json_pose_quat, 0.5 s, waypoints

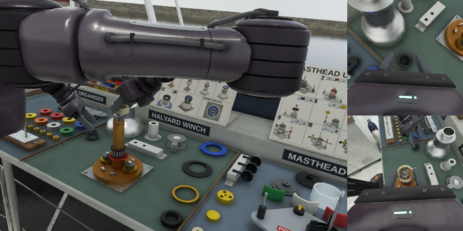R 435 -77 223, 9 70 -71, 99 -13 0, 46. L 548 163 58, 39 -51 -77, -79 -61 0, 61. Base. Camera -148 -561 501, 82 44 -37, 50 -86 8
{"right": {"position": [0.435, -0.077, 0.223], "rotation": [0.252, -0.694, -0.609, -0.289], "gripper": 0.046}, "left": {"position": [0.548, 0.163, 0.058], "rotation": [0.151, 0.844, -0.413, 0.307], "gripper": 0.061}, "base": [0.000, 0.000, 0.000]}

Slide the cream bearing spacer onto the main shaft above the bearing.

{"right": {"position": [0.432, -0.072, 0.164], "rotation": [0.252, -0.694, -0.610, -0.289], "gripper": 0.034}, "left": {"position": [0.548, 0.162, 0.058]}}
